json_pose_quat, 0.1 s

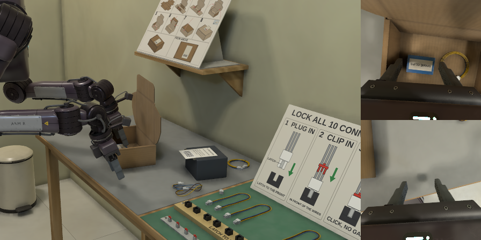R 354 -267 858, 34 0 -94, 1 -100 0, 60. L 465 28 851, 34 -1 -94, -2 -100 0, 80. Base. Camera -36 -1549 1452, 41 86 -30, 91 -42 3
{"right": {"position": [0.354, -0.267, 0.858], "rotation": [0.001, -0.985, -0.003, -0.175], "gripper": 0.060}, "left": {"position": [0.465, 0.028, 0.851], "rotation": [0.002, 0.985, -0.008, 0.173], "gripper": 0.080}, "base": [0.000, 0.000, 0.000]}

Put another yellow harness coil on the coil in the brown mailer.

{"right": {"position": [0.354, -0.267, 0.859], "rotation": [0.001, -0.984, -0.003, -0.177]}, "left": {"position": [0.463, 0.032, 0.902], "rotation": [0.009, 0.968, 0.020, 0.251]}}
